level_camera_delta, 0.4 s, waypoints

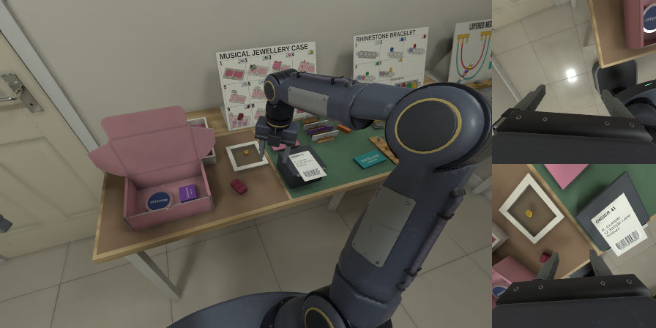R 83 474 470, 0 100 1, 96 1 -29, 60. L -522 388 203, 0 100 0, 100 0 -8, 110. Base. Camera 1418, 0 74 68, 100 0 0

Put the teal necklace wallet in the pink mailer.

R648505536500530500500 L500500500500500500500
